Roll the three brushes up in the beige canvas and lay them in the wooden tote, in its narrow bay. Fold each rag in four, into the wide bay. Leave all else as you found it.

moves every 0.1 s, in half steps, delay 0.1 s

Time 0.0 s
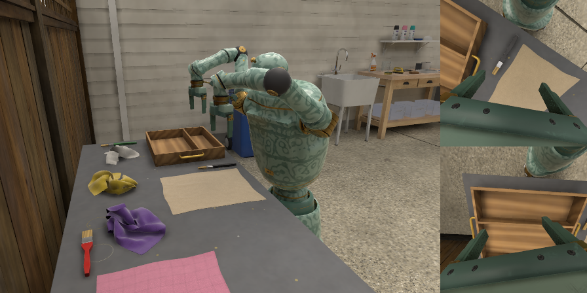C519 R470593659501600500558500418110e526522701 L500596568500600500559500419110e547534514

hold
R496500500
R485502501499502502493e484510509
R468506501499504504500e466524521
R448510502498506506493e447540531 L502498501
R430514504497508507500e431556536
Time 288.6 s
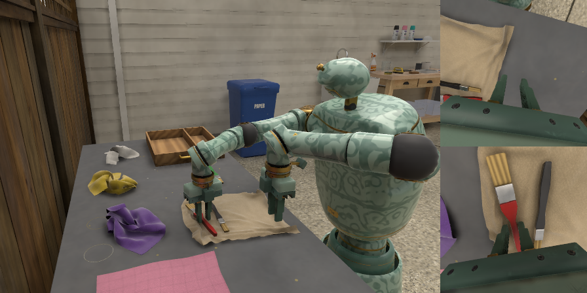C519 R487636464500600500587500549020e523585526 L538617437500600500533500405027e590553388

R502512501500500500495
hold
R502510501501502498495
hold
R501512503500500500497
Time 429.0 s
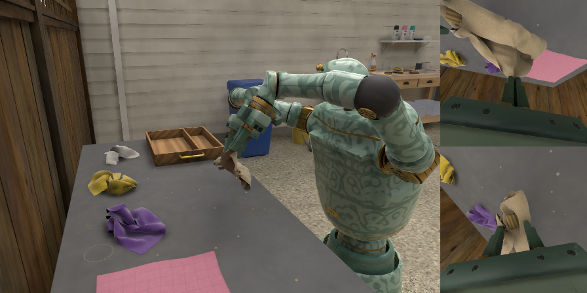C519 R509595501458587474588547512041e519562585 L508576461445582481533500406002e583529415

R485494501
R482494502500502500500
R485498501
R487504499
R493508497
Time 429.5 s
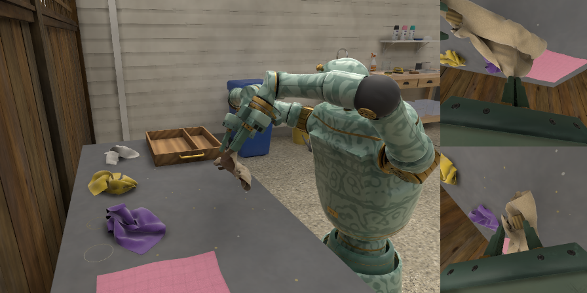C519 R505595501458587474588546511038e519563586 L508576461445582481533500406002e583529415

R495510496
R499510497
R503508499
R508508501
R510506502
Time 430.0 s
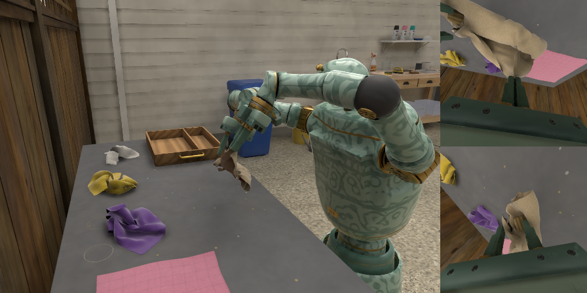C519 R504597501458587474588546511038e518565585 L508576461445582481533500406002e583529415

R512506502
R513506501
R513506501
R509506499
R503508499
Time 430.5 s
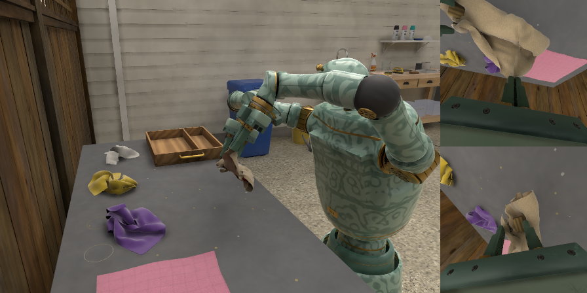C519 R506599501457587474588546511038e518565585 L508576461445582481533500406002e583529415

R499508497
R496508499
R496508499500500500497
R498508499
R499506497
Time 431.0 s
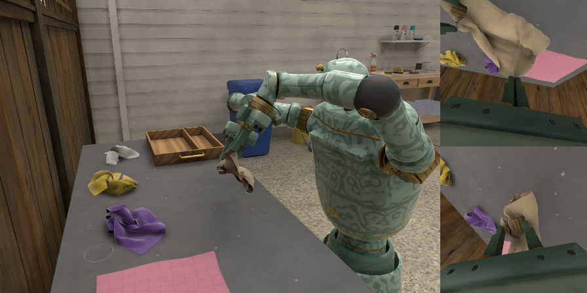C519 R506602501458587474588546511034e518567585 L508576461445582481533500406002e583529415

hold
hold
hold
R502498501500500500503
hold
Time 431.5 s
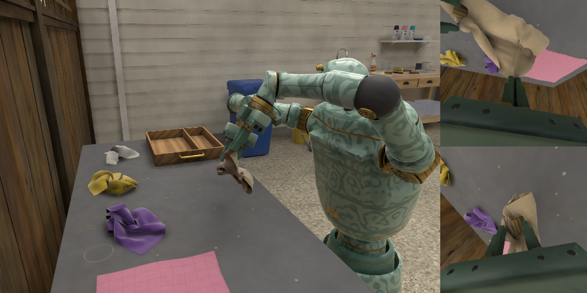C519 R506602500458587474588546511034e518567585 L508576461445582481533500406002e583529415

hold
R502500501500500500497
hold
hold
hold
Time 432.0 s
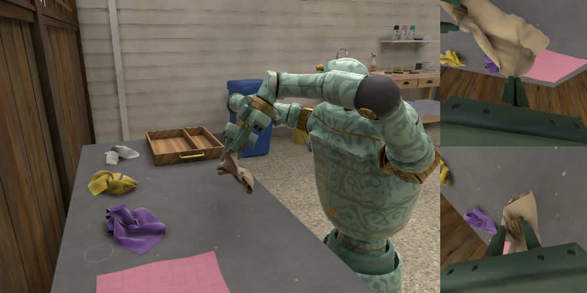C519 R506602500458587474588546511034e518567585 L508576461445582481533500406002e583529415

hold
hold
R500498500500500500503
hold
R502498501
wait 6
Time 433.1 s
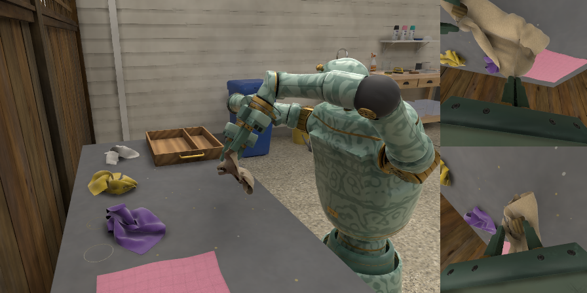C519 R506602500458587474588546511037e518567585 L508576461445582481533500406002e583529415

hold
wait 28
R504498501
R506496502
R507496503
R510496502
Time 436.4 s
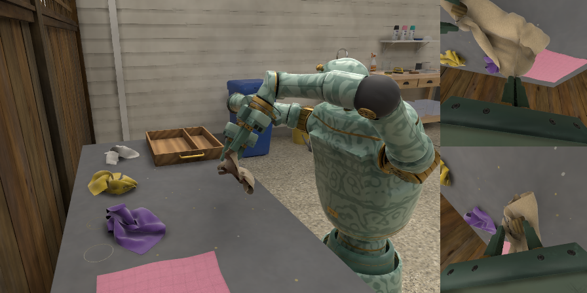C519 R506602500458587474588546511037e518567585 L508576461445582481533500406002e583529415

R510500502
R509502504499498502500
R507504503
R506506502
R502508501
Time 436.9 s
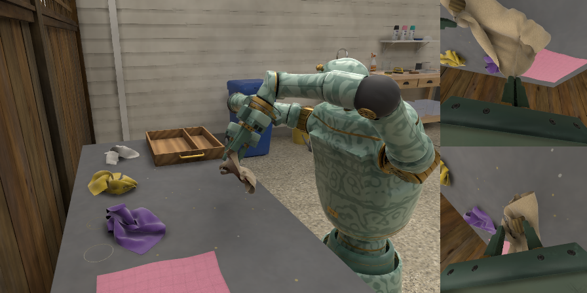C519 R508602501457586474587547512037e518567586 L508576461445582481533500406002e583529415

R498508499
R498506499
R499506497 L502498501
hold
hold
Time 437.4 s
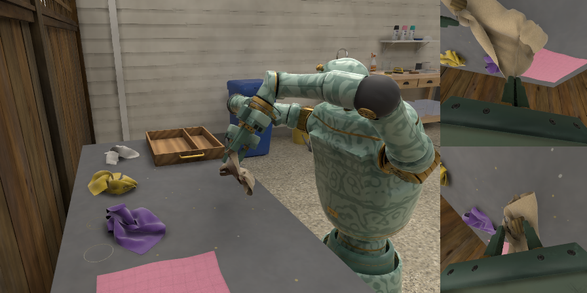C519 R508604501457586474588547512037e518568586 L508576461445582481533500406002e583529415

hold
hold
hold
hold
hold
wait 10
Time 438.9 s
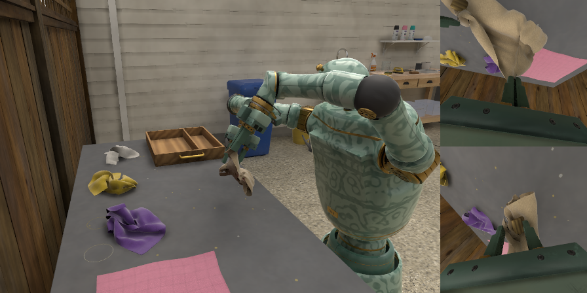C519 R508605501457586474588547512037e518568585 L508576461445582481533500406002e583529415

hold
hold
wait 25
R504496501500500500503
R505492504500500500504
R509484505 L503500499
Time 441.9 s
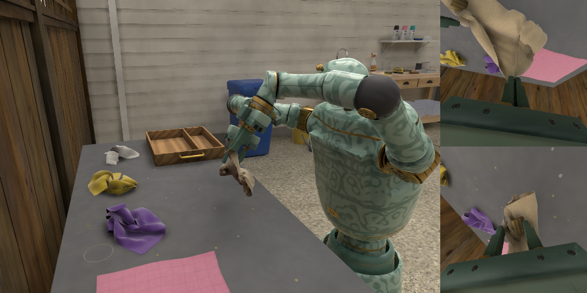C519 R508604501457587474588547512040e518568586 L508576461445582481533500406002e583529415

R511478506 L503502497501500498500
R514474508501500498500 L504502495
R514472509501500498505 L504504495
R512474513501500496500 L504510495501500498500
R508478518505498493504 L502516494501500496500
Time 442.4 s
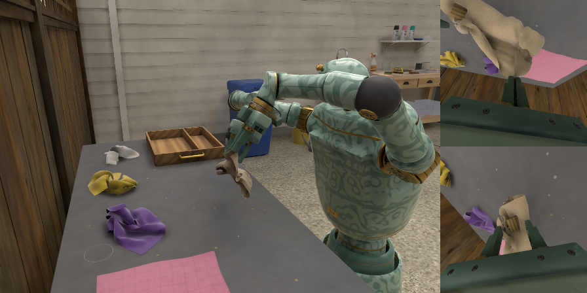C519 R510599503458587474588546512046e519564587 L509577460446582481533500406002e583529414

R501486526508496490500 L502526494502500494500
R495494530511494489505 L503536493503500493500
R492500533512492485500 L504542491504500491500
R489500534515492484504 L504544489504500489500
R490502533514492486500 L504544489504500489500
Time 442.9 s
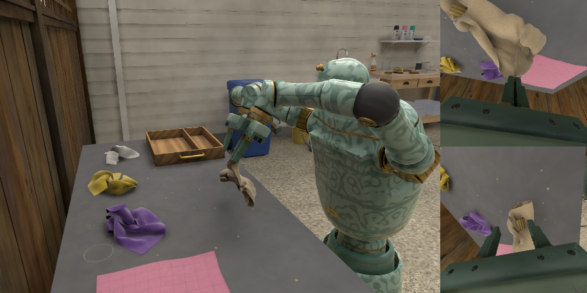C519 R510596509467592479591537519055e521562591 L509585459451585483533500406002e581533412

R489506528513494488500 L504544491504500489500
R490512520511494487500 L502544490504500489500
R489516511509496488505 L500542489504500489500
R489522500508496490500 L499544487504500489500
R491526495508498490500 L499544487502500488500
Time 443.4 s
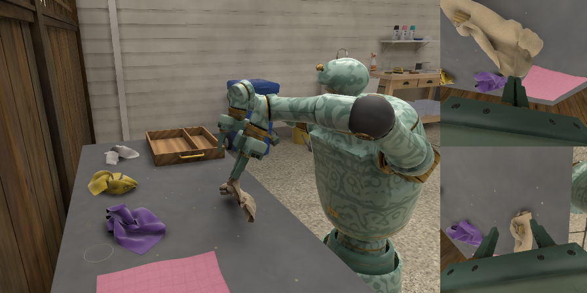C519 R507599515480597488593523528064e521563592 L509597456460591487533500406002e578539409

R490526492508498490500 L498542489502500488500
R490526492507498492504 L498542489505500487500
R490526492507498492500 L498542489505500487500
R491526490505498491500 L497542486505500487500
R493526491505498491500 L494542487505500487500
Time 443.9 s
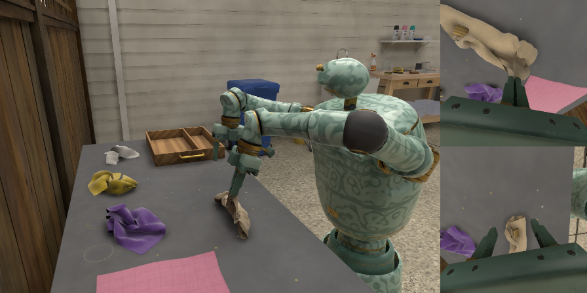C519 R504606513488599494594513531068e519565587 L509608452471595490533500406002e575547407

R495524492505498493500 L493542485505500487500
R497522490504500495500 L493540485505500487500
R500520489501500496500 L491540484503500486500
R502520490501500496500 L489540483503500486500
R500520489501500496500 L489540483505500487500
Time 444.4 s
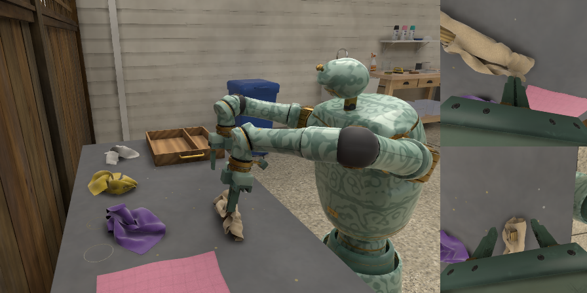C519 R503612511495600498594506532068e517568583 L507620448483598494533500406002e571555406

R500518489501500496500 L489536483505500487500
R502518490502500494500 L489536483505500487500
R502518490 L491534484503500486500
R501516492500500496500 L492528486502500488500
R500510494 L495520492503500493500
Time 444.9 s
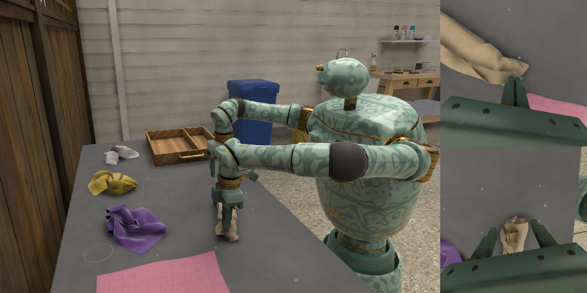C519 R502618508499600500595501533068e516572578 L503631443497600499533500406002e567565409

R501506496501500498500 L498512495501500496500
L499506497501500498500
hold
hold
L502498501
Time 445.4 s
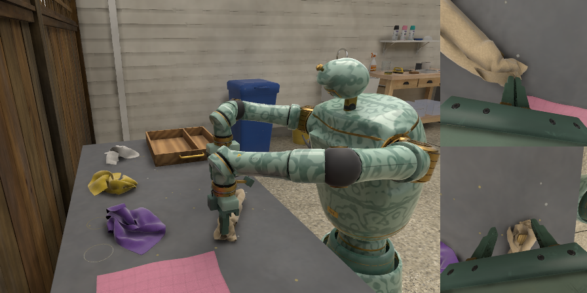C519 R502619507501600500595499533068e515572578 L502633442500600501533500406002e566567409

hold
hold
hold
hold
hold
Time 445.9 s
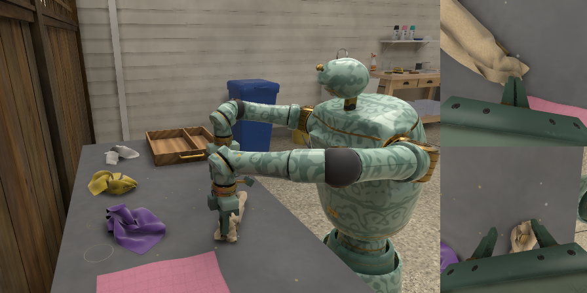C519 R502619507501600500595499533068e515572578 L503633442500600500533500406002e566567409

hold
hold
hold
R503500497500502500500
R507502494500506500500
R513504488500514500500
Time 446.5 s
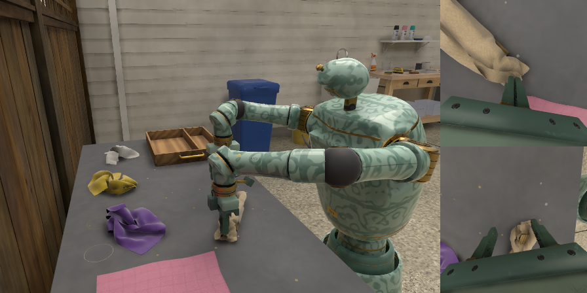C519 R503620507501600500595499532068e515572577 L503633442500600500533500406002e566567409

R518504481500518500500e497502486
R523506474500524500500
R526508471500526500500
R526508471499528502500
R526510471499528502500
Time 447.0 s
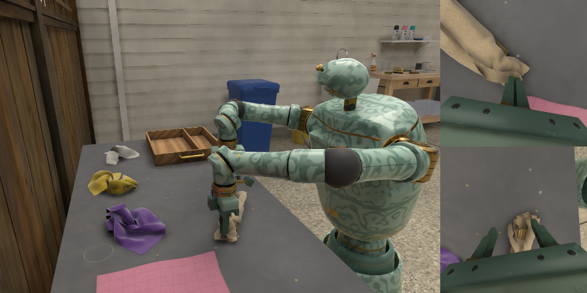C519 R507621501501600500599499515068e515572573 L502633442500600500533500406002e566567409

R524510471500528500500
R526508471500528500500
R523506474500526500500
R520506480500522500500
R515504484498516499500
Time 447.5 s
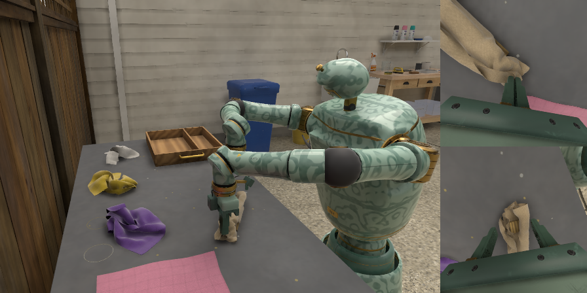C519 R513624494500600501599500490068e514569566 L503633442500600500533500406002e566567409

R510502491498508499500
R506500496500504500500
R503500499
hold
hold
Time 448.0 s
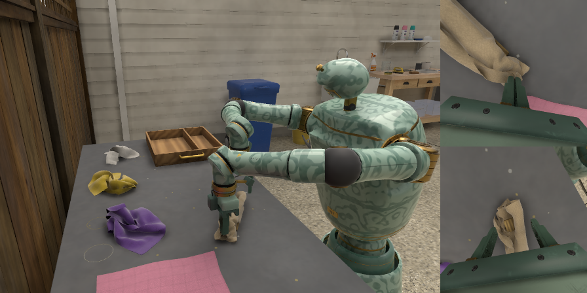C519 R516625492500600500598500481068e514569564 L503633442500600500533500406002e566567409

hold
R499504497
R498508493500500500496
R497514486
R496518483
R494516487
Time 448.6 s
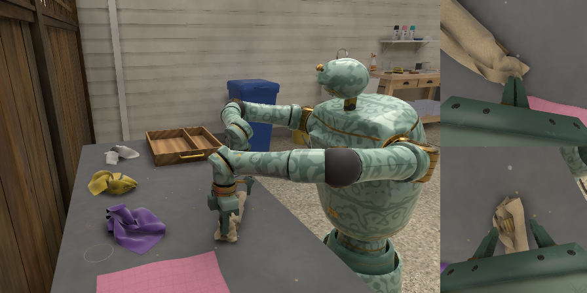C519 R515627490500600500598500481064e514570562 L503633442500600500533500406002e566567409

R497512490497500501500
hold
R501502498
R500500500500500500500
hold
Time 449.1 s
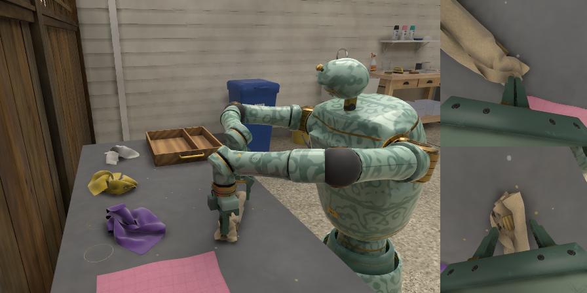C519 R514630488500600499598500481064e514572561 L503633442500600500533500406002e566567409

hold
hold
R502500501
R502504501
R502508501
R500508500
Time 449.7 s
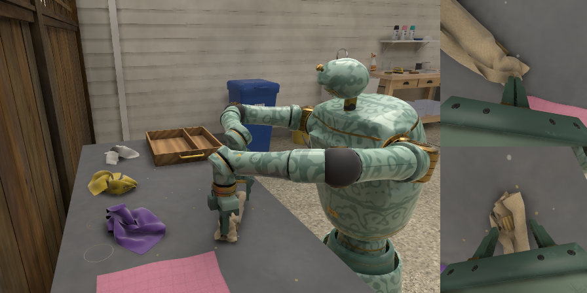C519 R514630488500600499598500481064e514573561 L503633442500600500533500406002e566567409

R500508500
R502510501
R502510501
R502510501
R500510500
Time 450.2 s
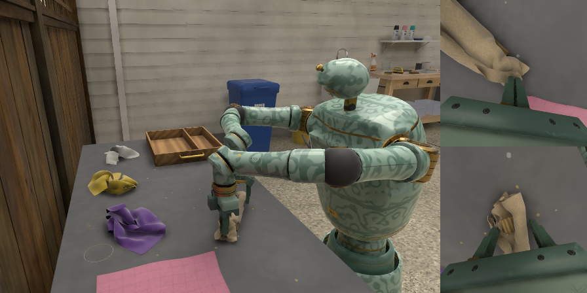C519 R514633488500600499598500481064e514574561 L503633442500600500533500406002e566567409

R502510501
R502510501
R502508501
R500508500
R500508500
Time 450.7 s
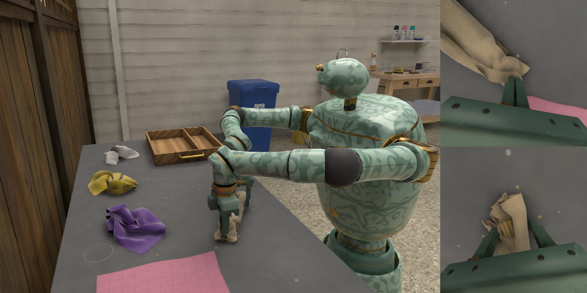C519 R514636488500600500598500481064e514577561 L503633442500600500533500406002e566567409

R502508501501500498500
R502506501
hold
hold
hold
R502498501500500500493
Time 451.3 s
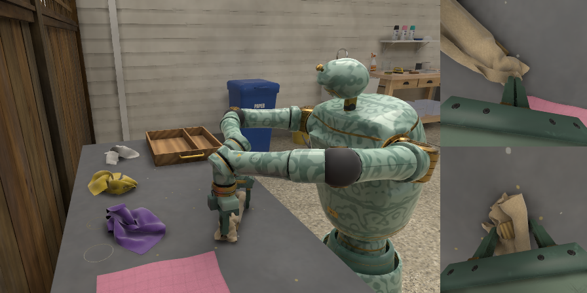C519 R514638488501600500598499481064e514578560 L503633442500600500533500406002e566567409

hold
R500498500500500500493
hold
R502500501500500500493
R502500501
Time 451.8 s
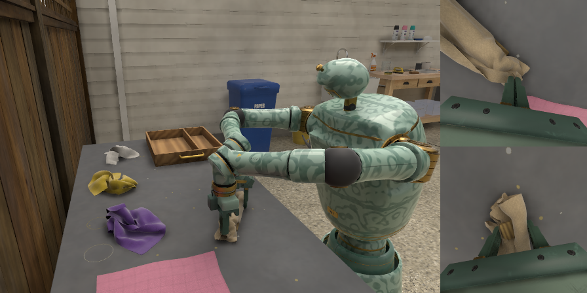C519 R514638488501600500598499482048e514577560 L503633442500600500533500406002e566567409

R502500501500500500493
hold
hold
hold
R502498501500500500493
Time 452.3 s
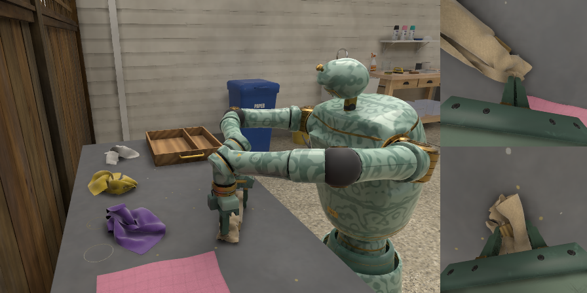C519 R514638488501600500598499481046e514577560 L503633442500600500533500406002e566567409

R500500500500500500504
R500500500
hold
hold
hold
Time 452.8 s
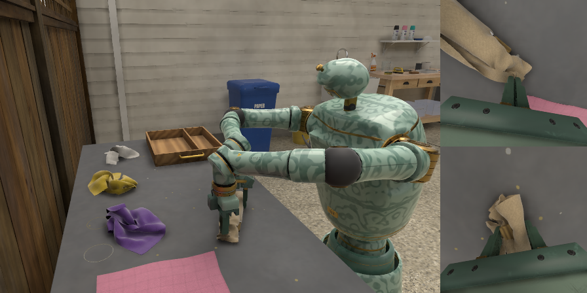C519 R514638488501600500598499481045e514578560 L503633442500600500533500406002e566567409

L502500501
R500498500499498502500 L506500500
R497496501499494502500 L511500500
R495494502499488502500 L518498498
R495492502499484502500 L525496497
R493490502501480503504 L529496498
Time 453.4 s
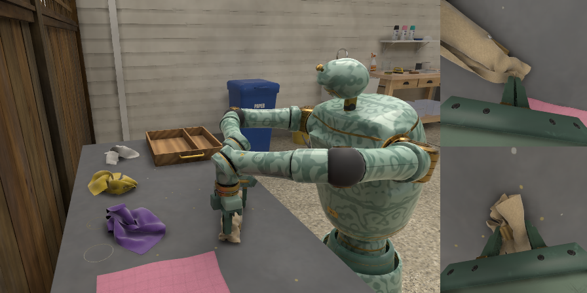C519 R513637488500600500599500487045e514578561 L505633442500600500533500406002e567566407

R492488503501480503500 L530496499
R492490503499480502500 L530496499
R492492503499480502504 L529496498
R492494503499480502500 L526498499498500499500
R492496503500480500500 L524498498
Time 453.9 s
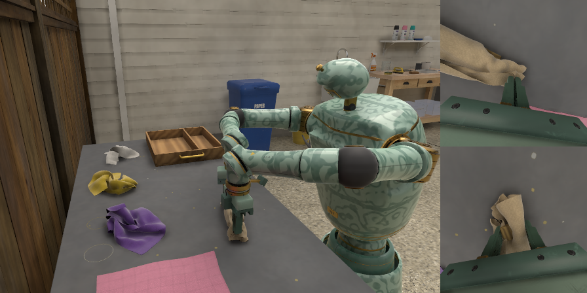C519 R511635489499600500600501506043e514578561 L512632441500600500533500406002e571564402

R492498505500480500504 L523498500
R492498505500480500504 L523498500
R492498505499480502500 L523500500
R494498504499482502500 L522500500
R496500505500486500500 L515500499
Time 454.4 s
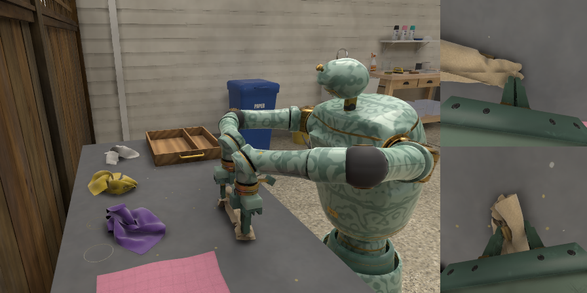C519 R508634490499600500597501526038e514580562 L519632442500600500533500406002e575562399

R497500503500492500504 L509498499
R497498501500496500500 L504498500
R500498500500498500504
hold
R502498501499500502504
